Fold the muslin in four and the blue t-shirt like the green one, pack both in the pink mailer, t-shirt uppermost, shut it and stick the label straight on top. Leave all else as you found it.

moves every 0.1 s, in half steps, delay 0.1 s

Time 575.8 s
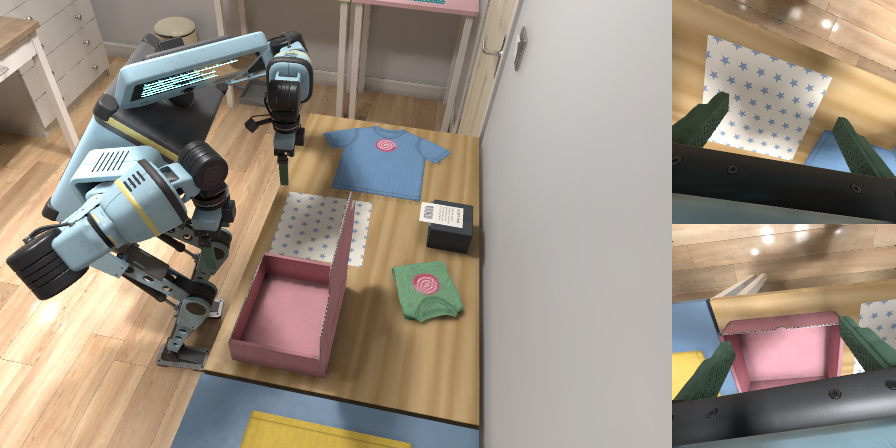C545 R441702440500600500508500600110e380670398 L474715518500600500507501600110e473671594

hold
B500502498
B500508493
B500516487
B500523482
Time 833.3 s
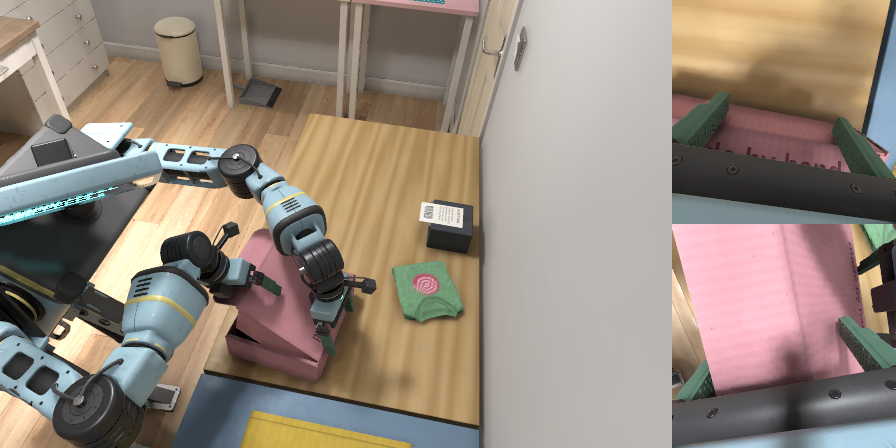C545 R461722425550584523585458469110e416683338 L509744414522597491465499406109e452686481

R490492504
R492492503501500504500
R492492503501500506500
R494492503503500506500
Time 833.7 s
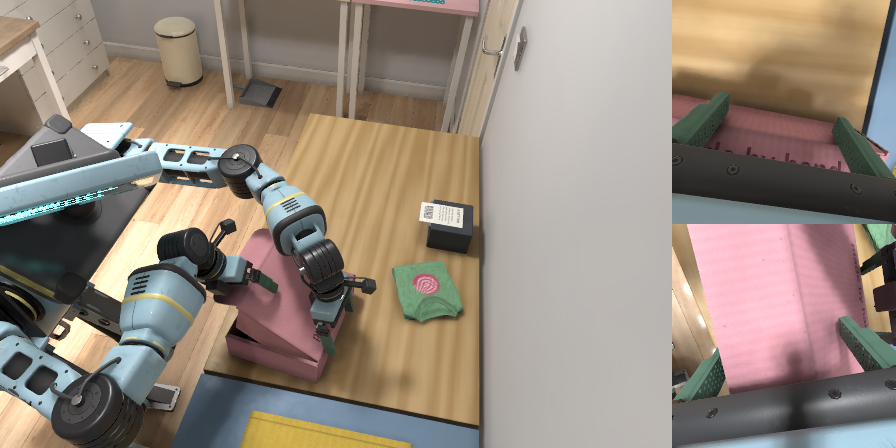C545 R459721426548584524586460469110e416682338 L509744414522597491465499406109e452686481

R494490501503500506500
R496490501503500508500
R496490501504500510500
R496490503504500510500
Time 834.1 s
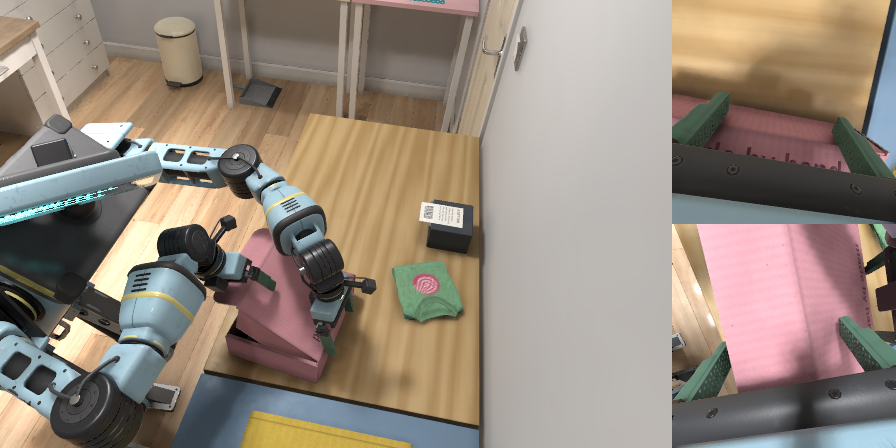C545 R458718426544586526588465468110e416682338 L509744414522597491465499406109e452686481

R498490502501500508500
R498490500502500510500
R498490500504500510500
R500490500504500510500
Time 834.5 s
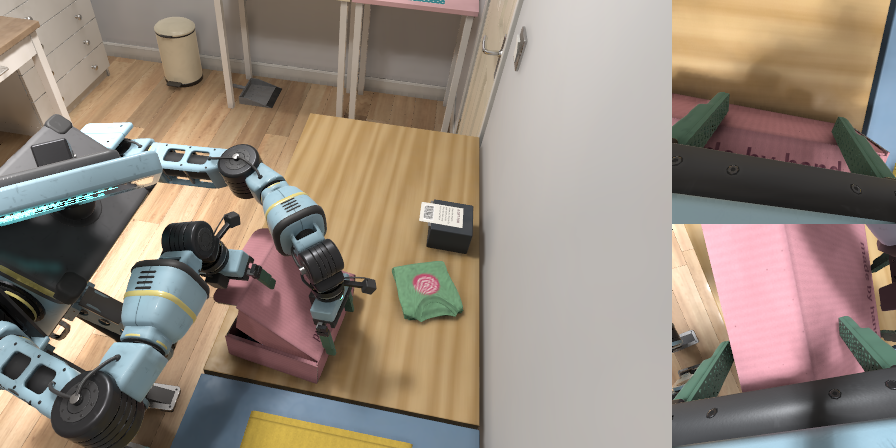C545 R458716427537589528590472467110e416681339 L509744414522597491465499406109e452686481

R500490500504500511500
R500490500504500511500
R502492500504500510500
R502492500504500510500
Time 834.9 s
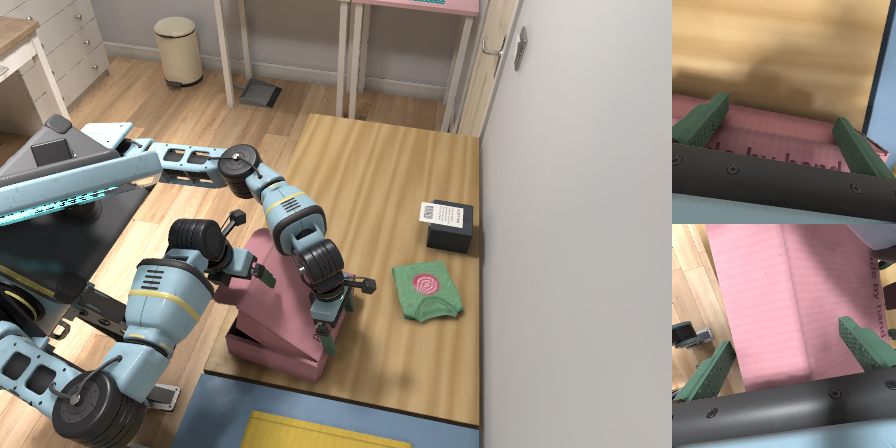C545 R457714427530590531592481467110e417682339 L509744414522597491465499406109e452686481

R504494499504502510500
R504494499503500508500
R502496500501500504500
hold
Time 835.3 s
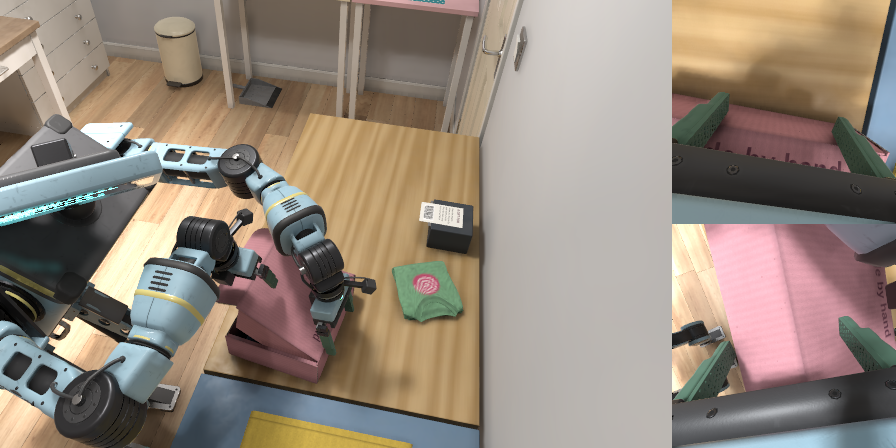C545 R458712427524591533593488466110e417682339 L509744414522597491465499406109e452686481

hold
hold
R500496500
R498492500500500502500
R498490502
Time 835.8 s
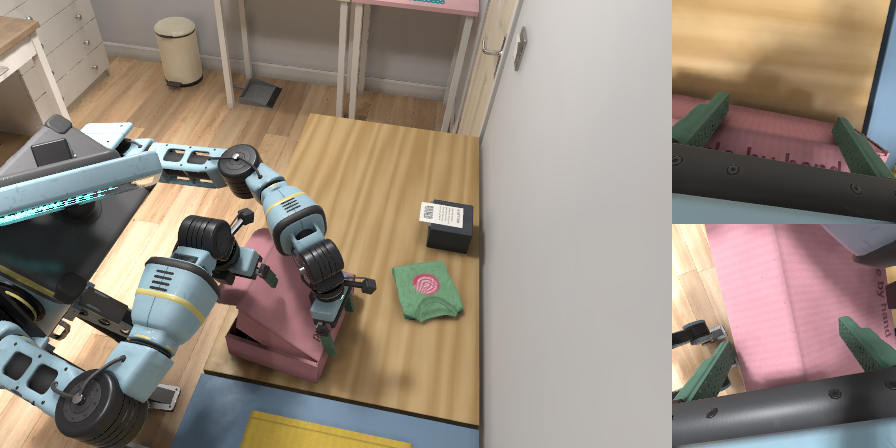C545 R458712427523591533593488466110e417682340 L509744414522597491465499406109e452686481

R498490502500498502500
R500490500
R502492500
R504494499
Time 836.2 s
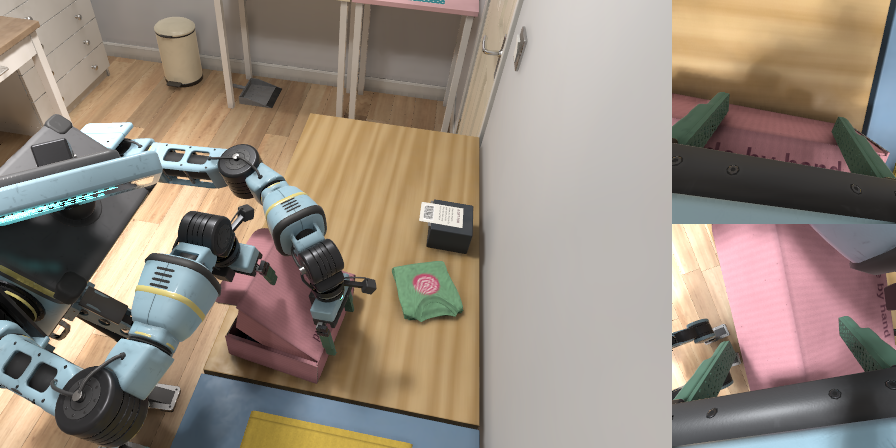C545 R458710427522592533594490467110e417681340 L509744414522597491465499406109e452686481

R506494497e498492500
R510494496e498492500
R511496496502500502500
R510498496
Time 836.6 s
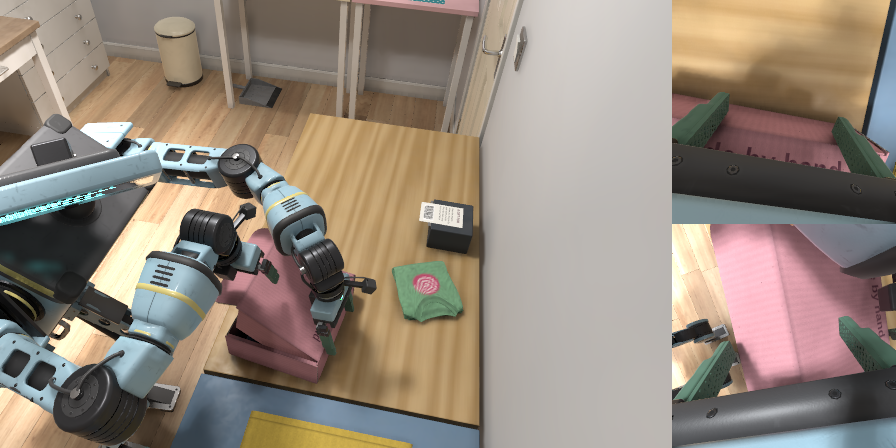C545 R459708426522592533594490467110e417680341 L509744414522597491465499406109e452686481

R510498496500500500500
R510500496
R511502496
R511504496
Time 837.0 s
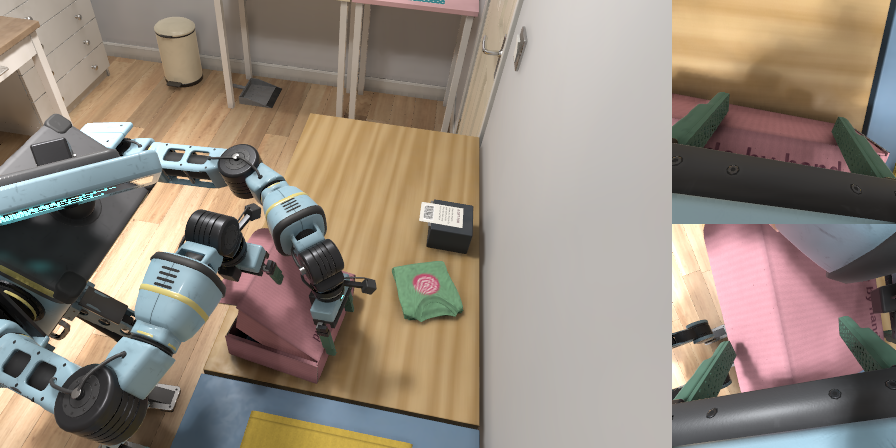C545 R461708426521592534594490467110e417680341 L509744414522597491465499406109e452686481

R510504496
R510504496
R510506498
R506508499
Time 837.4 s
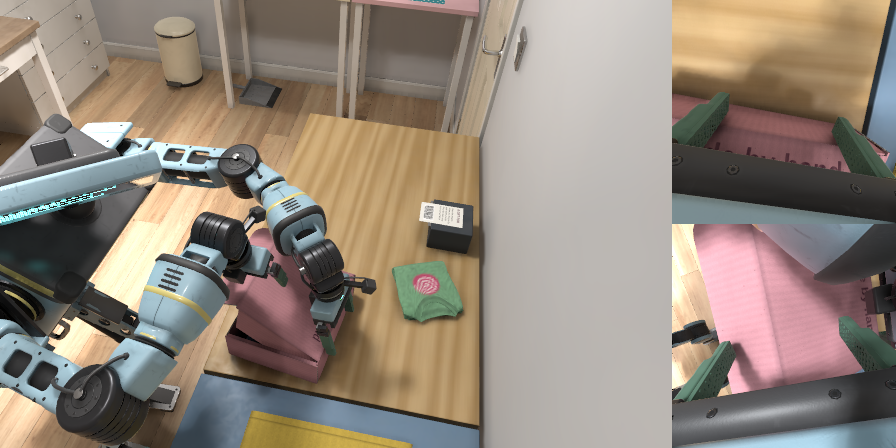C545 R464709425521592534594490467110e418681341 L509744414522597491465499406109e452686481

R504510499
R502510498
R502512498500500498500
R502512500499500496500
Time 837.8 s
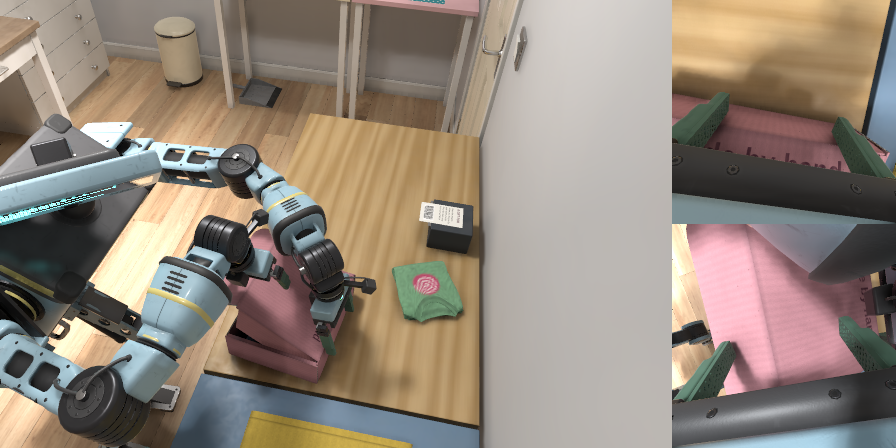C545 R465711425521592534594491467110e418682341 L509744414522597491465499406109e452686481

R502512500497500494500
R504512499497500492500
R504512497497500492500
R504512497497500492500
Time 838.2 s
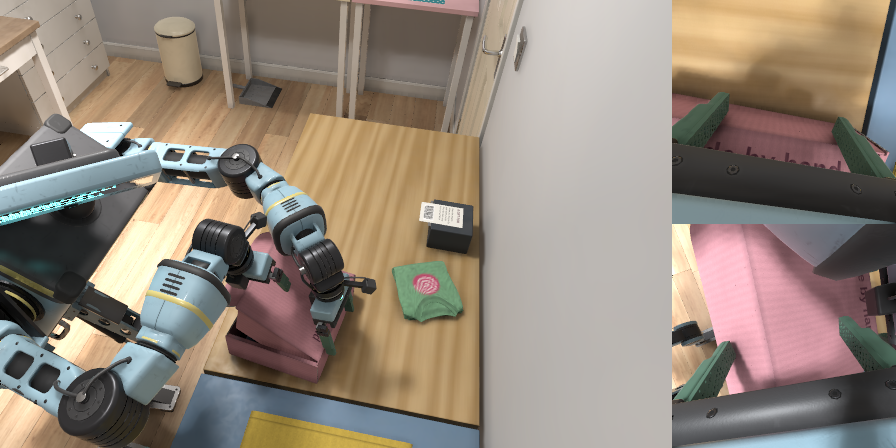C545 R465713424525591533593486467110e418683340 L509744414522597491465499406110e452686481

R506512497497500492500
R508512499497500492500
R508512497496500490500
R506512497496500490500
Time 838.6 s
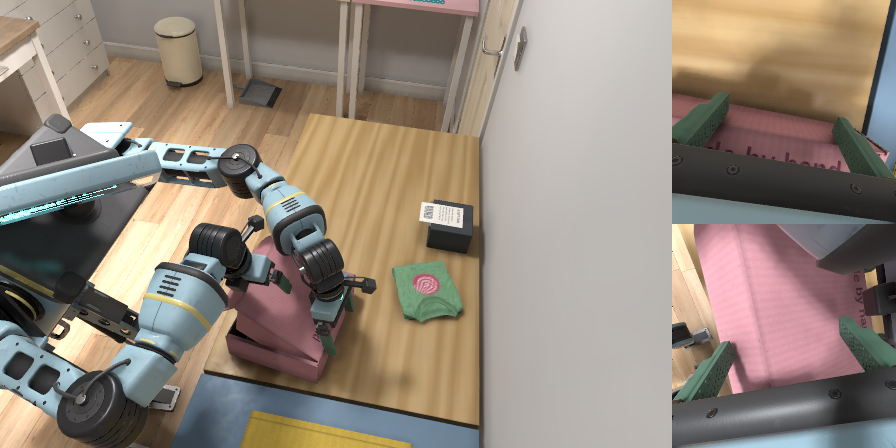C545 R466715424529590531592481467110e417683340 L509744414522597491466499406109e452686481

R508512497497500492500
R510512496497500492500
R510512496496500490500
R510512496496500490500
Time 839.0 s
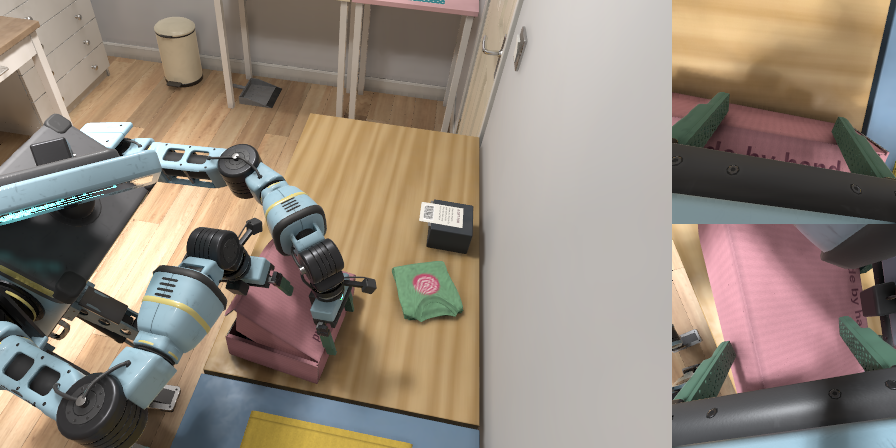C545 R467718424534589529591476467110e417684339 L509744414522597491466499406109e452686481

R511510496497500492500
R513508496497500492500
R511508496499500492500
R510506496499500494500
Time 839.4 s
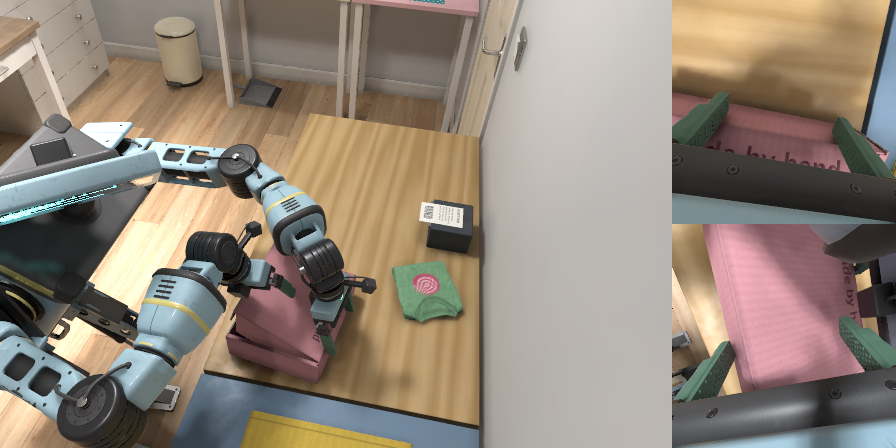C545 R468719423538588528590471468110e417685339 L509744414522597491466499406110e452686481

hold
hold
hold
R504504497
R504506497
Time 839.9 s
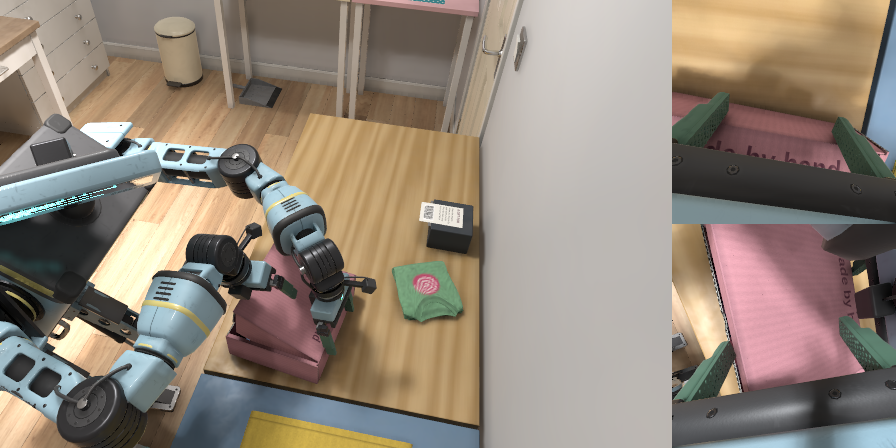C545 R469720423540588528590469468110e417685338 L509744414522597491466499406109e452686481

R504508497
R502510498
R502512498
R502512498
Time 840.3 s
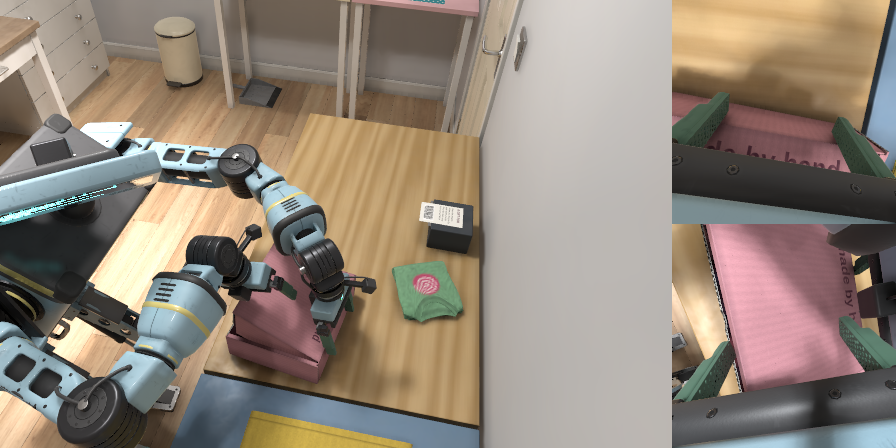C545 R469721423540587528590469468110e417686338 L509744414522597491466499406110e452686481

R502512498
R502514498
R502514498
R502512498500500500500
